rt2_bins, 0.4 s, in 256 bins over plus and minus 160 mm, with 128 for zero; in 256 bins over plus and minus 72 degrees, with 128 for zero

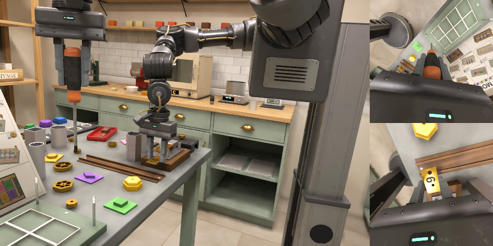R 394 67 63, 0 0 -100, 98 -20 0, 35. L 460 401 328, 0 0 -100, 93 37 0, 29. Base. Camera 149 869 388, 19 -95 -24, -97 -21 7

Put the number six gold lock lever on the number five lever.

0 135 53 145 128 128 128 195 128 128 128 128 128 128 255 128 128 128
